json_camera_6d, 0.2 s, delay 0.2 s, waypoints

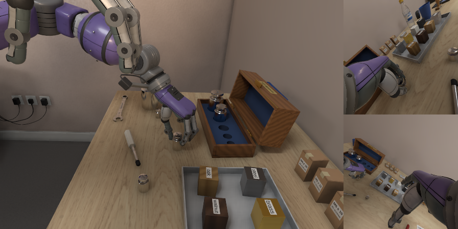R -102 -63 227, -3 86 50, 100 2 2, 96, tips 15 -12 123, 21 106 124, 4 106 125, -13 107 122. L 17 62 580, 1 88 48, -89 -21 41, 21, tips 15 -27 124, 24 -64 125, 6 -62 125, -10 -40 60. Camera 380, 3 -86 -50
{"right": {"position": [-0.102, -0.063, 0.227], "rotation": [-0.007, -0.503, 0.864, 0.999, 0.023, 0.022], "gripper": 0.096, "thumb": [0.015, -0.012, 0.123], "index": [0.021, 0.106, 0.124], "middle": [0.004, 0.106, 0.125], "ring": [-0.013, 0.107, 0.122]}, "left": {"position": [0.017, 0.062, 0.580], "rotation": [-0.459, 0.432, -0.776, -0.888, -0.209, 0.410], "gripper": 0.021, "thumb": [0.015, -0.027, 0.124], "index": [0.024, -0.064, 0.125], "middle": [0.006, -0.062, 0.125], "ring": [-0.010, -0.040, 0.060]}}

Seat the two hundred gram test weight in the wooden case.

{"right": {"position": [-0.103, -0.063, 0.226], "rotation": [-0.007, -0.503, 0.864, 0.999, 0.023, 0.021], "gripper": 0.096, "thumb": [0.015, -0.012, 0.123], "index": [0.021, 0.106, 0.124], "middle": [0.004, 0.106, 0.125], "ring": [-0.013, 0.107, 0.122]}, "left": {"position": [0.043, 0.021, 0.571], "rotation": [-0.468, 0.435, -0.770, -0.884, -0.216, 0.415], "gripper": 0.006, "thumb": [0.017, -0.044, 0.120], "index": [0.022, -0.054, 0.123], "middle": [0.005, -0.055, 0.122], "ring": [-0.010, -0.041, 0.057]}}
